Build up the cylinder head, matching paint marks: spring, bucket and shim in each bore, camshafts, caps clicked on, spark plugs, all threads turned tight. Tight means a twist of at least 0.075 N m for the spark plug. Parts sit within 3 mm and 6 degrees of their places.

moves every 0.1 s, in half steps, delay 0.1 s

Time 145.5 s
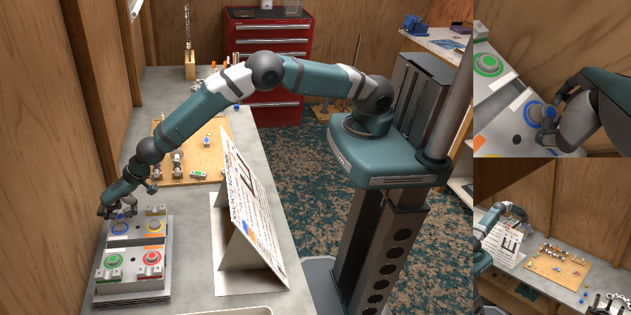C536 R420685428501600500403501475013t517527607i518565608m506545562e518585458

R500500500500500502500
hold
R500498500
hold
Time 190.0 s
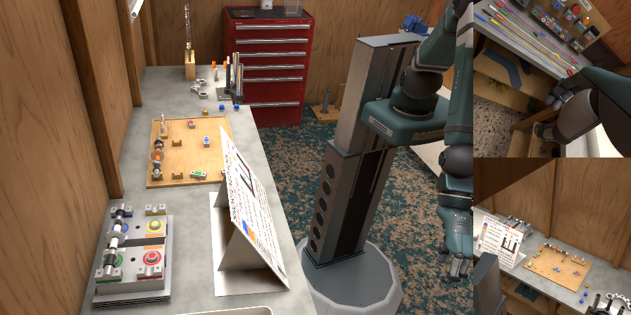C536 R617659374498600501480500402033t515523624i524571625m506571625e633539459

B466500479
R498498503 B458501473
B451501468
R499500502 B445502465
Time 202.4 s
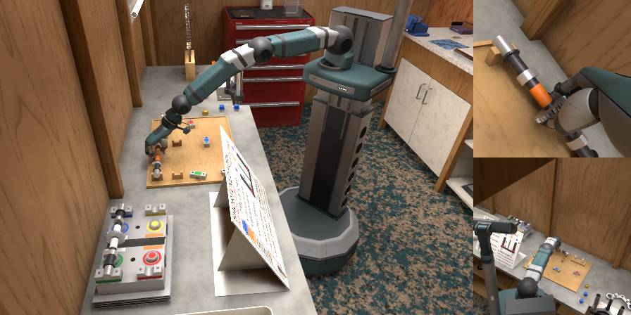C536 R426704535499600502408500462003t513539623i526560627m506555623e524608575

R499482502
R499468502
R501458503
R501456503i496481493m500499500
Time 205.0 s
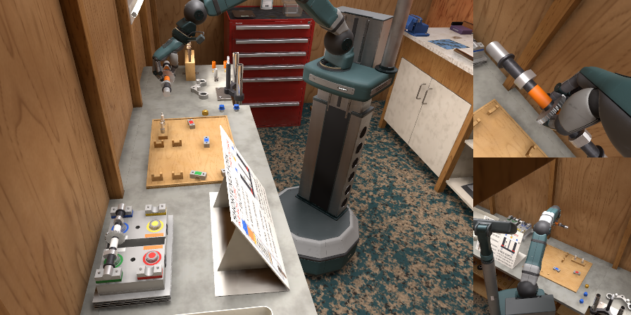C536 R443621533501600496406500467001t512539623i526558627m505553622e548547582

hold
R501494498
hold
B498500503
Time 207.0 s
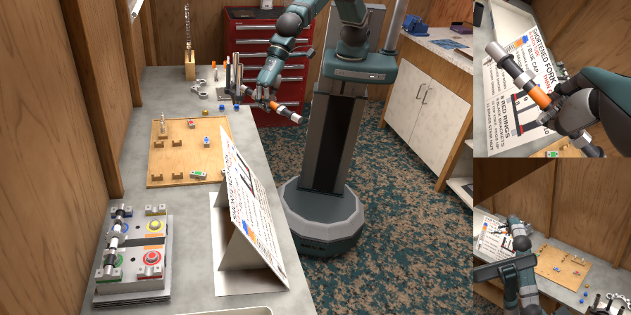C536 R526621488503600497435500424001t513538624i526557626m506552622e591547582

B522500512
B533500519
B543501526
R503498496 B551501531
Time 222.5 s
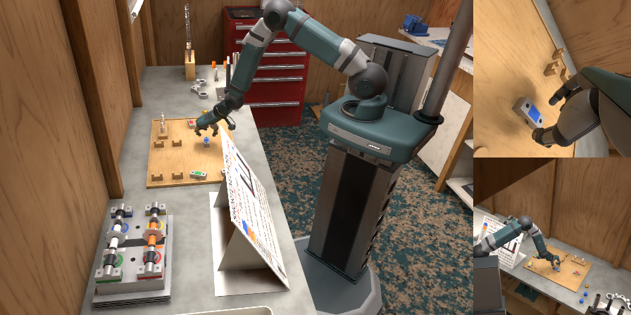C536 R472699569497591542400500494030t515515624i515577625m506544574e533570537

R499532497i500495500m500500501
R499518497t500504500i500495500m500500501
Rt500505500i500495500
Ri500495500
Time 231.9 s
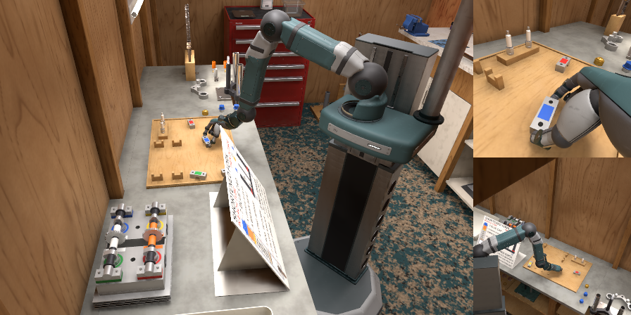C536 R473705569455587478456500590036t516512625i516582625m507543566e533577544

R494498498516470472500
R494498498518468473500
R496500499518466476500m500501499
R496498499518466476500
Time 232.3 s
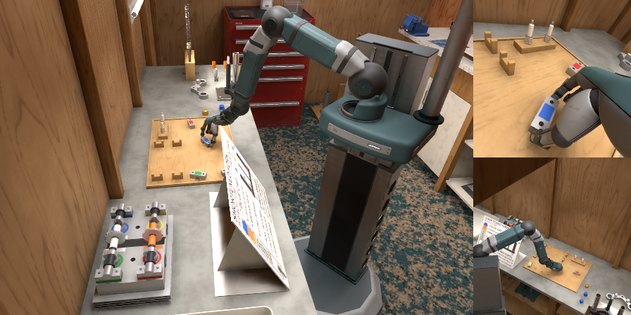C536 R472705569477596482436499577036t516512625i516582625m507544564e534574542

R495498497519464479500
R495500497521464480500
R496500495521462483500
R496500495522462486500
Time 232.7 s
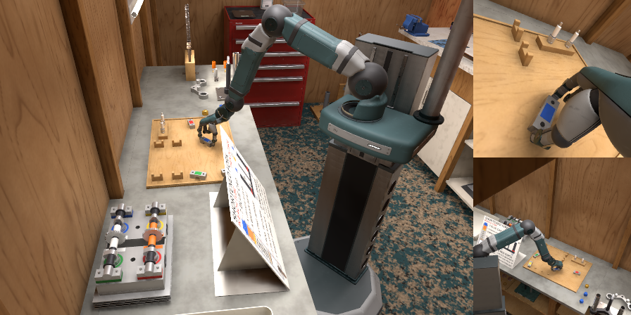C536 R472705569497600495416500554036t516512625i516582625m507544563e533573541

R496500495523464487500
R498496496521466490500
R499472494514478493500
R495448489505490496500
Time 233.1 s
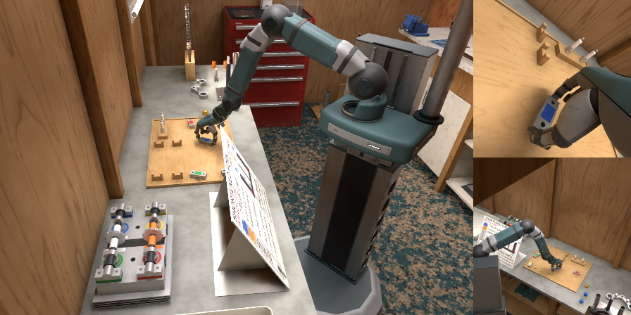C536 R472703569503600508407500537036t515512625i516582625m507544563e533571539

R478436461500492500500
R460440430498488503500
R447444407496486502500
R443448394494484501500
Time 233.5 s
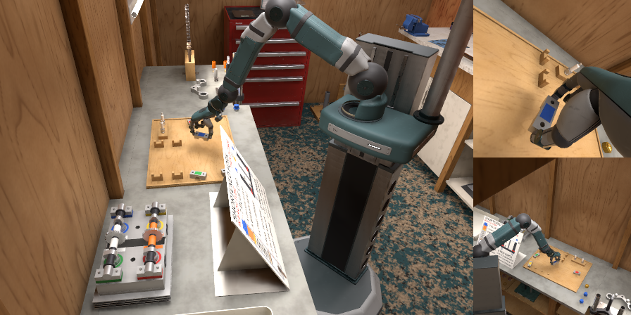C536 R464690556501600507404499529036t515512625i516582625m507544563e535562530

R443452387494484501500
R445454381494484501500
R446456379494482501500
R450460377494482501500
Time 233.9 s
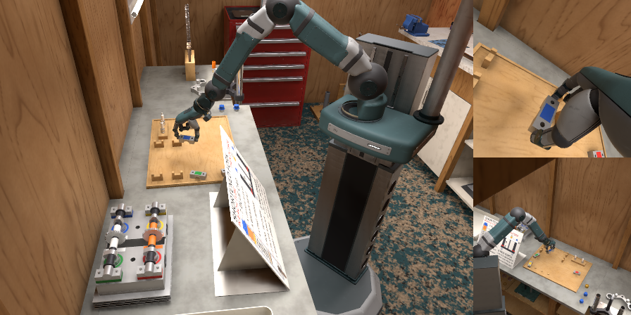C536 R453680532500600503401500517036t515512625i516582625m507544563e534557518

R451462376494484501500
R452466374494484501500
R454470375494484501500
R455474373494486501500
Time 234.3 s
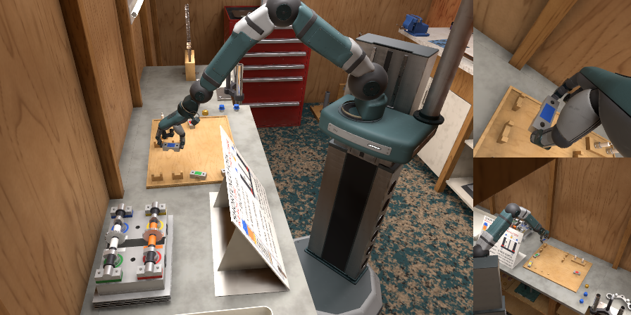C536 R443673506500600500400500505036t515512625i516582625m507544563e533557506

R456476372494486501500
R457480370493488500500
R457486370493488500500
R456494372493488500500
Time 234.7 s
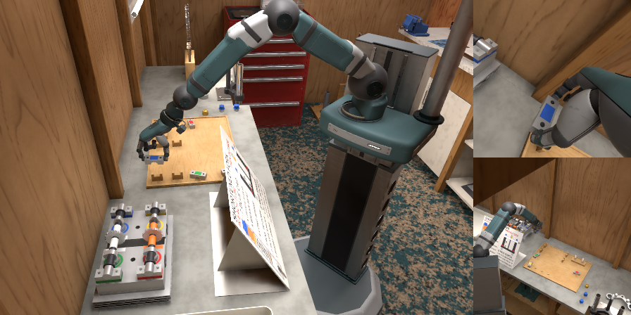C536 R433669479500600495400500495036t515512625i516582625m507544563e530561495

R453502372493490500500
R454510375492492502500
R456520386492494502500
R459528403493496500500
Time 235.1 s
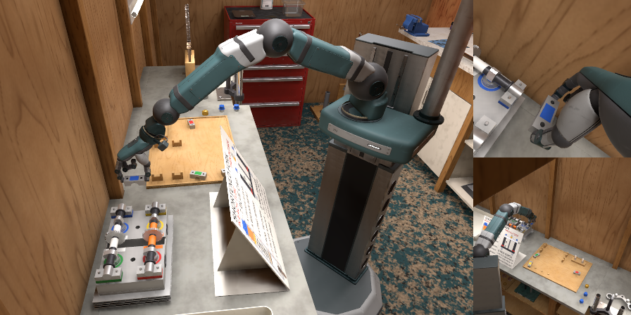C536 R423671453501600490401500488036t515512625i516582625m507544563e525575484

R467530427493500500500
R475524452
R487512477497500501500
hold
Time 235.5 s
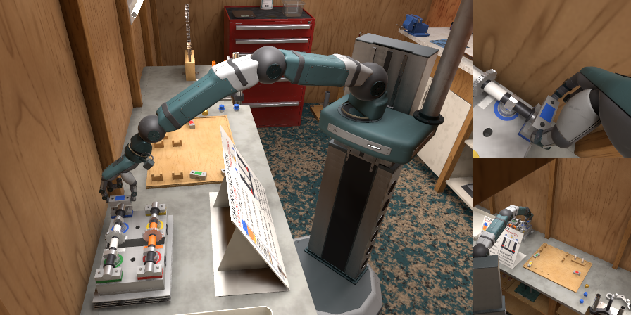C536 R418676442502599487401501488036t515512625i516582625m507544563e522588479

R500500500
R500500500
hold
R500502500
R499510502
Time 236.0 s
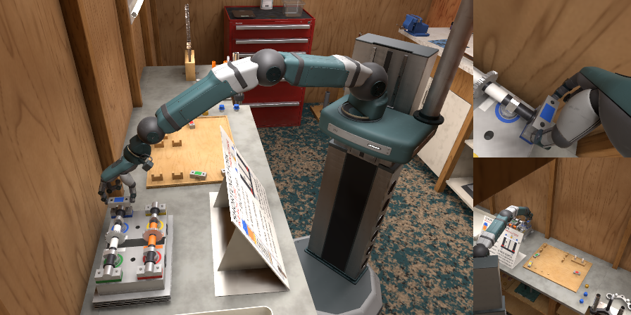C536 R418676441502599487401500488036t515512625i516582625m507544563e522588479

R496518502
R496520502
R499516502
R501514503
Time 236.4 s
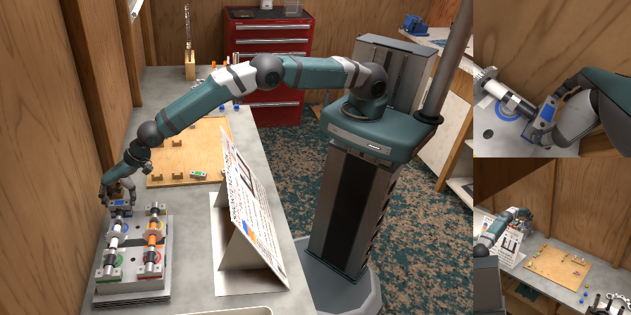C536 R417680442502599487401500488036t515512625i516582625m507544563e522591479

R501514503t501506500i500494500
Rt500502500i500498500
Rt500499500i500501500
R500506500500500500500t500497500i500503500
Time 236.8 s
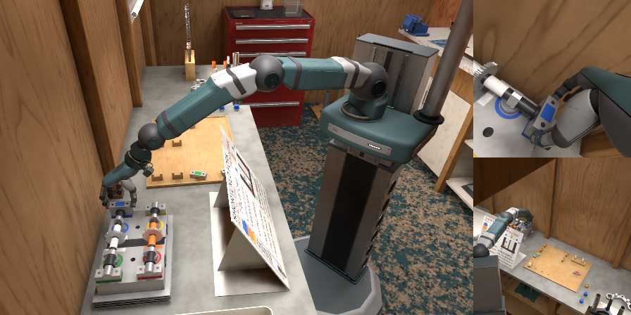C536 R417681442501599487401500488038t515510625i515583625m507544563e521592479

Rt500495500i500505500
Rt500495500i500505500m500499505
Rm500499507
Rt500499500m500499507
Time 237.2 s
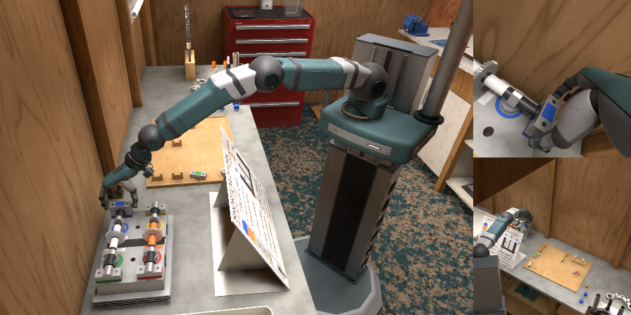C536 R417682442501599487401500488045t515505625i515588625m507543567e521593479

Rm500500506
hold
hold
R500492500504494501500m500501501
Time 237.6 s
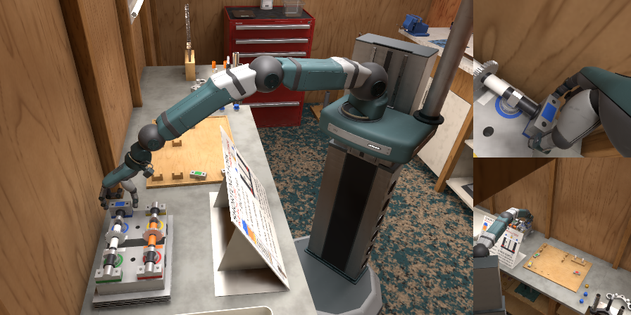C536 R417682442501599487401500488045t515505625i515588625m507543573e521593479

R501486498511486502500
R501482498512482503500
R499480497512482503500t500504500i500493500
R499480494512482503500t500511500i500487500
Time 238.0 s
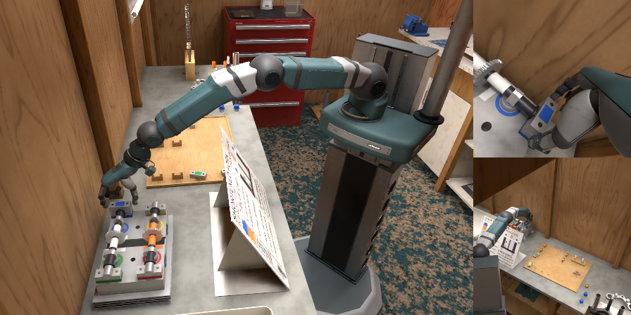C536 R417678442500600495403499477044t515506625i515587625m507544574e522591478

R500484493511486502500i500487500
R501490496506492499500t500509500i500488500
R501498498t500509500i500488500
R502512501500500500500t500509500i500496500
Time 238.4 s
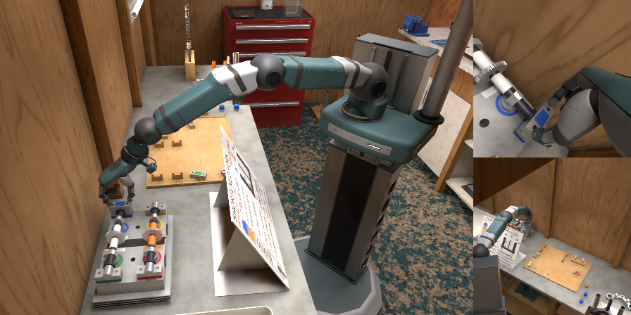C536 R417676441500600500405500470024t515518625i515570625m507544574e522591478

R500522500t500510500i500495500
R500530500t500503499i500495499
R500542500t501516496i502482496m500500498
R500552500t503529490i504472489m500500497
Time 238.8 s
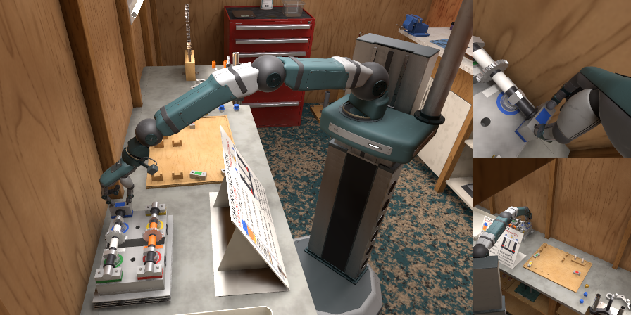C536 R417677441500600500405500470016t514521624i516561624m507544573e522593478

R500562500t504534489i505473488m500500497
R496562499t504531490i503487493m500500497
R489558498t504526492i500499500m500500497
R485544497t503516497i498511506m500500499
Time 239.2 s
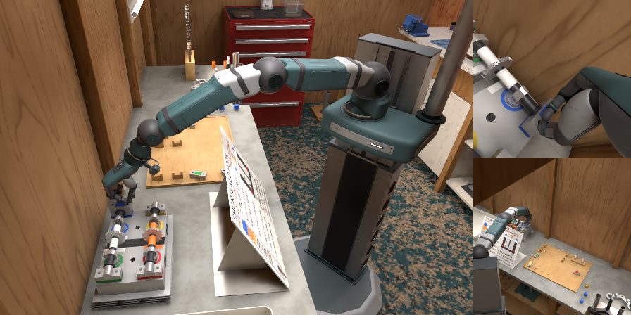C536 R419678442501600500405501470000t514528622i520539615m507544569e522594478

R487528498t502501501i496526510m500500503
R487508498t502490502i496535509m499500505
R491488499t501489502i497528505m499500502
R497474501t502490501i499520502m500500502
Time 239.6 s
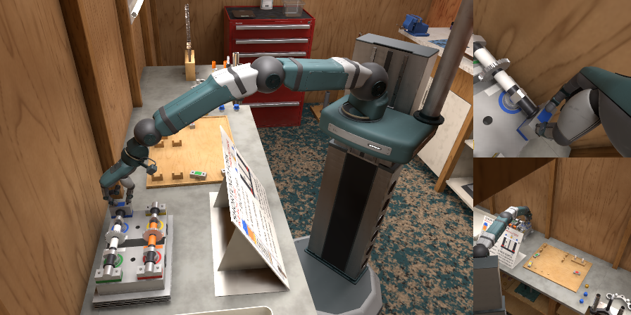C536 R417677441501600500405502470022t515520624i516569625m506544573e522592478

R499464502t500495500i499511500
R499476502t500499500i500502500
Rt500501500i500499500m500500501
hold
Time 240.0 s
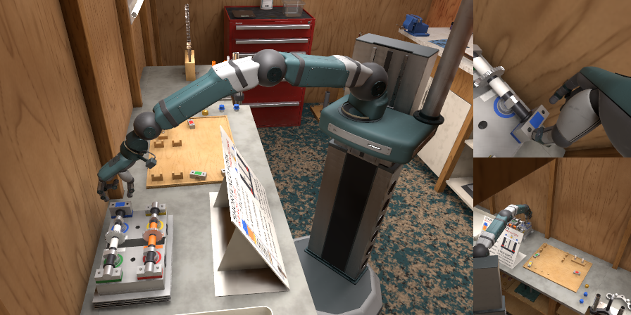C536 R417672441500600500405500470031t515515625i515578625m506544574e523588478

hold
R513496523500504500500t500494500i500506500
R525492548498508499500t500488500i500512500
R538484581497514501500
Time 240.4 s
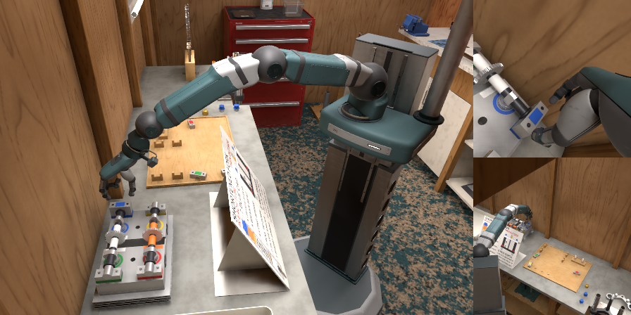C536 R420671446500600499404500473038t515511625i515584626m506544574e524582480

R546484603496520499500i500506500
R551488621494524498500
R549496632494526498500
R543502637494528498500
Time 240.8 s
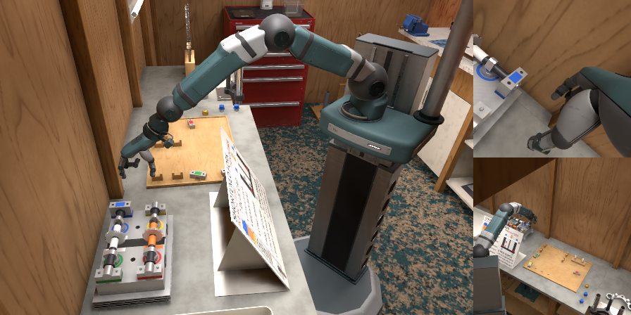C536 R430669470499600495401499490048t515504625i515590626m506544574e529565491

R539508639494530498500
R533514640496530499500
R528520642496530499500
R524524644496532499500
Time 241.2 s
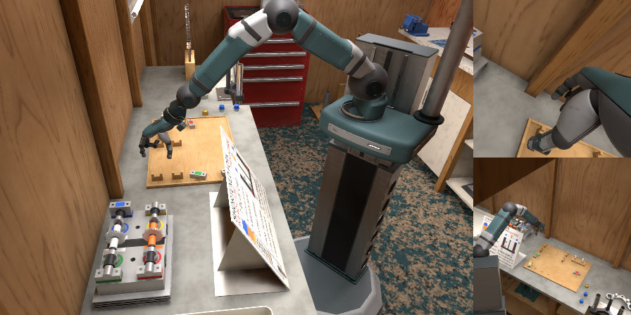C536 R437671499498600491401499512048t515504625i515590626m506544574e531559503

R521526644494532501500
R520528643494532501500
R518530642494532501500
R518532642496532502500
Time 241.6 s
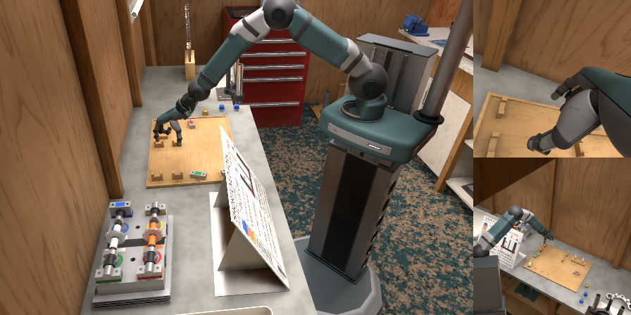C536 R441677528494599488407499536048t515504625i515590626m506544574e531561517

R517532644496530502500
R517530644496530502500
R518530642496530502500
R520528643496530502500
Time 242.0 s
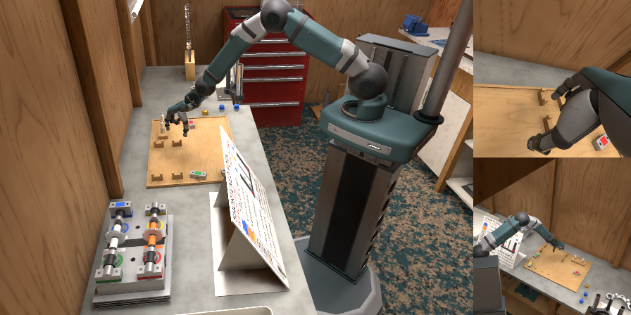C536 R444684558490599486417500556048t515504625i515590626m506544574e531568530

R522526643495530504500
R524524644497530505500
R526522640498528503500
R526518633498526503500
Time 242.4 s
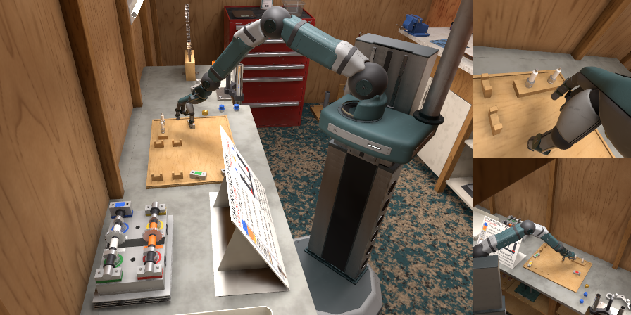C536 R449689587485598485431500573048t515504625i515590626m506544574e533577544

R526514623498524503500
R522510597498518503500
R516508566501512503500
R510504536
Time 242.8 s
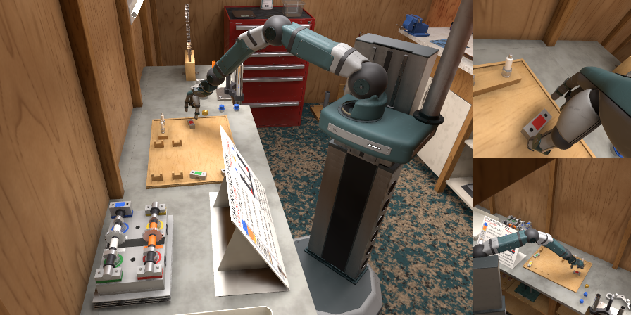C536 R453692608481597486442500582048t515504625i515590626m506544574e536585553

R506500513500502500500
hold
hold
R499506497498506506500
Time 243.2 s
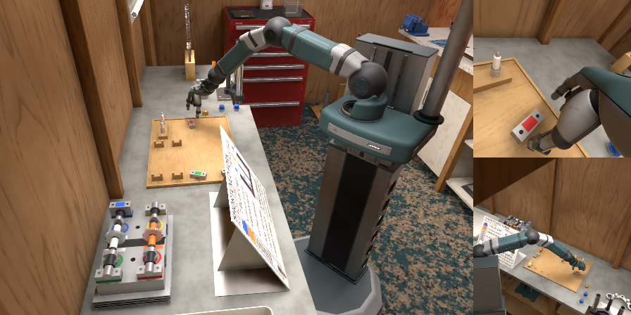C536 R453692610480597486443500582048t515504625i515590626m506544574e537585553

R499512494496514514500
R500518493492520519500
R500520493490524522500
R500524493488526525500
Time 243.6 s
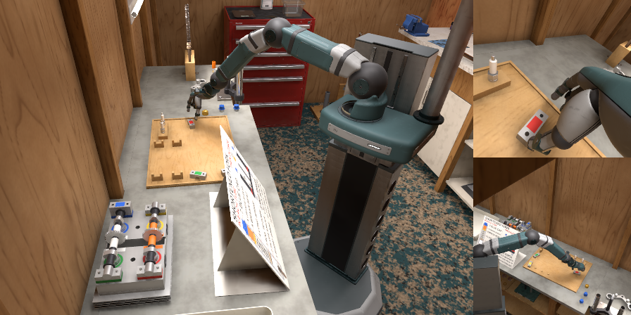C536 R453695608467593485455498589048t515504625i515590626m506544574e536587554

R500524493488524525500
R500528493489518519500
R501534496492512512500
R500534500496506507500
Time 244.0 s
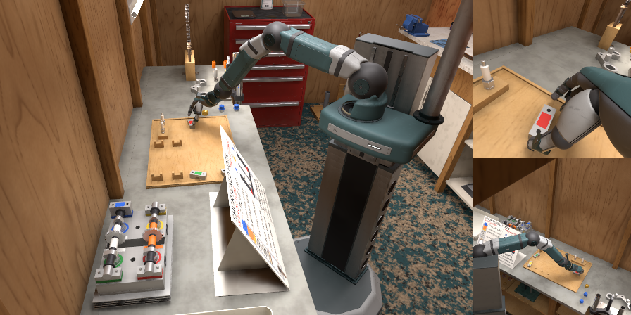C536 R452701607452586484468500595048t515504625i515590626m506544574e535591554

R500530500
R500516500
hold
hold
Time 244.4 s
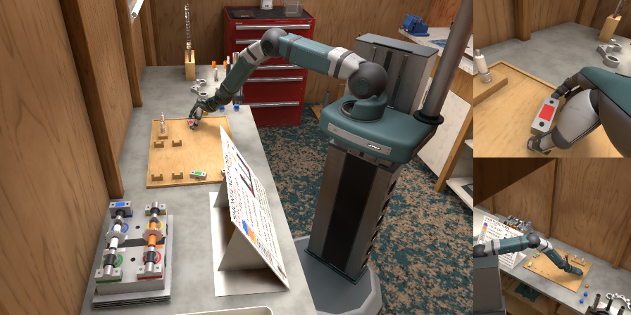C536 R452705607451586484469500595048t515504625i515590626m506544574e535595554

Rt500504500i500496500
hold
Rt500504500i500496500
Rt500504500i500496500
Ri500496500
Rt500503500i500496500
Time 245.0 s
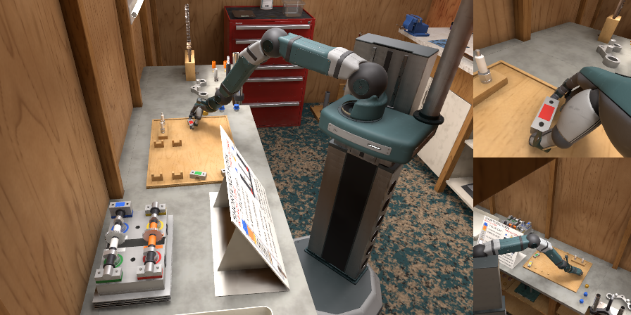C536 R452705607451586484469500595039t515509625i515583626m506544574e535595554

Rt500503500i500495500
Rt500499500i500499500
Rt500504500i500496500m500500499
Rt500508499i501493499m500500497
hold
Rt501509499i501492499m500500497
Rm500500497
Rm500500497
Rt500508500m500500497
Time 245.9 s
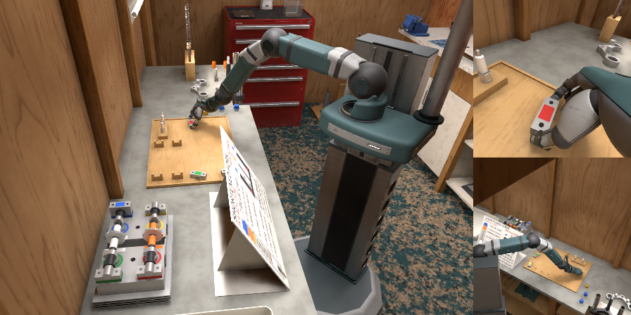C536 R452705607451586484469500595036t516511624i515581625m506544569e535595554

R500496500
R500476500m500500497
R500452493
R500440461500494500500m500500497
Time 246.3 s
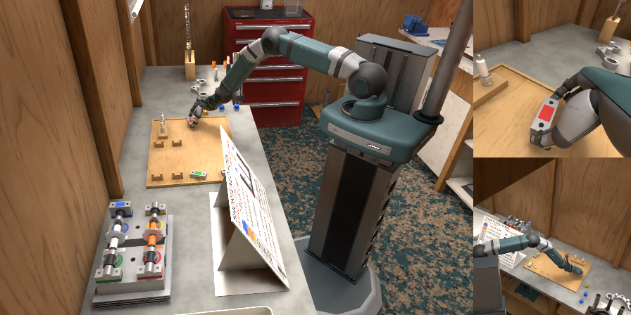C536 R452700607451585484469500595037t515511624i515581625m506544566e536590554

R497436426501490498500
R494438397501484498500
R494442380501482498500m500501498
R493446370499480497500
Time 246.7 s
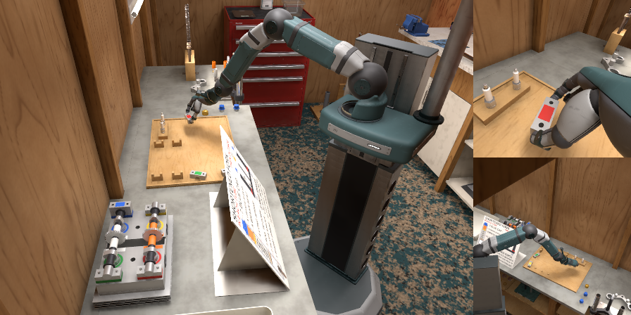C536 R451687587453586480459499591037t515511624i515581625m506544564e536573545

R490448368499478497500
R489452365501476498500
R489454362501476498500
R489456362499476497500
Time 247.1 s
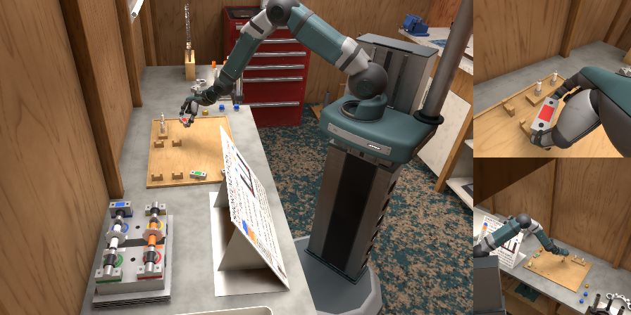C536 R450677560458587473445499583037t515511624i515581625m506545562e536560531

R489458362499474497500
R488460360501474498500
R488462360501472498500
R489466358502472497500
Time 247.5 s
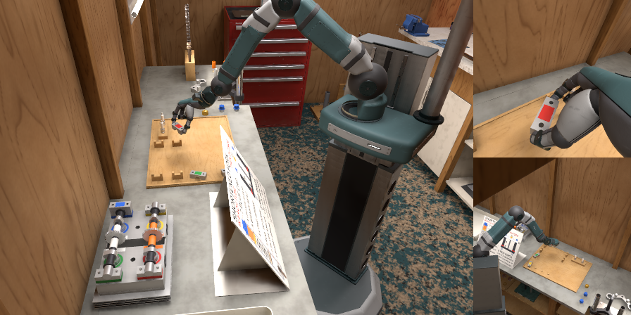C536 R448667528466588467428499570037t515511624i515581625m506545562e539552518

R489468358501472498500
R489472358501472498500
R490476356501472498500
R490480356501472498500
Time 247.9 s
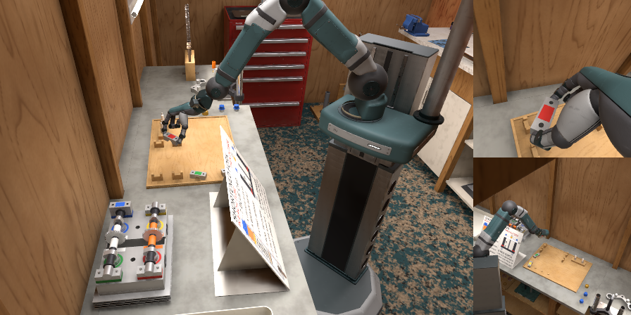C536 R447662502474589462417499556037t515511624i515581625m506545562e540548506

R490482356501472498500
R492486357501472498500t502508500i500492500
R493490356501474498500
R494496354501474498500
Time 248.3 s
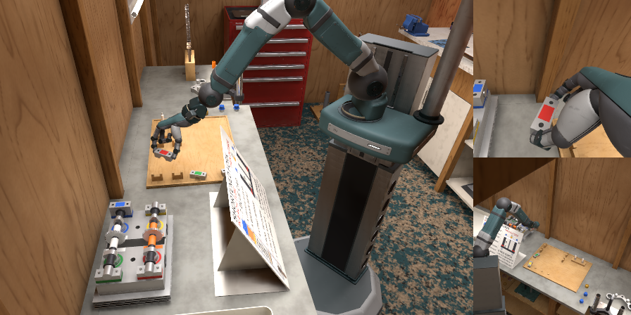C536 R445659469484590459407500536037t516511625i515581625m506545562e541548494

R498500356501474498500
R498506356503474499500
R499512357502474501500
R501518359502476501500
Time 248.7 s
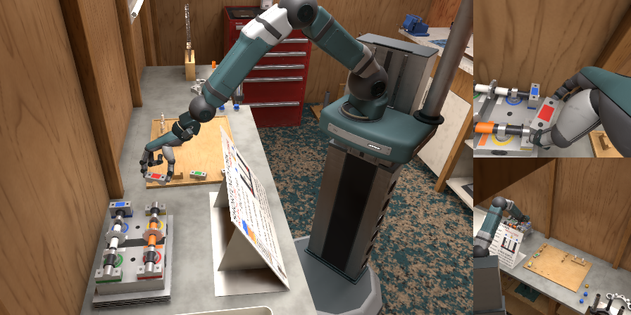C536 R445660443492591458402500519037t517511625i515581626m506545562e539553482

R503524360503476499500t499508499
R506532362503476499500
R508538366502478501500
R509544376502480501500
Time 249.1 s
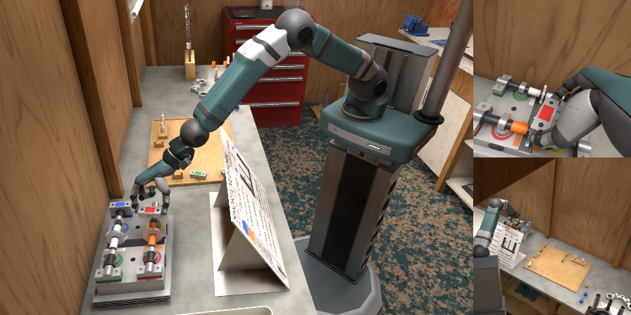C536 R446667414499591460400500502037t516511624i515581626m506545562e536564469

R511546390502482501500
R512538414502486501500
R508526441500492500500
R503514471499496502500
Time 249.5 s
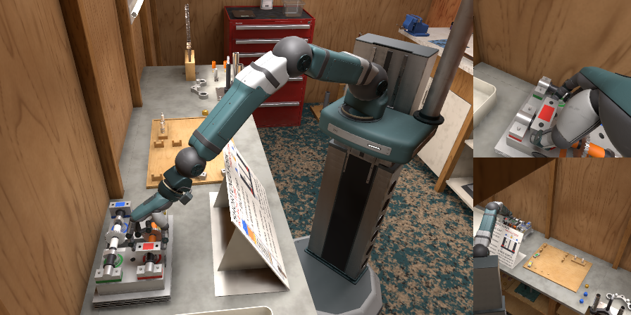C536 R448675394504592461400500491037t515511624i515581626m506545562e535576460

R501506491
hold
hold
R502502489498500499500
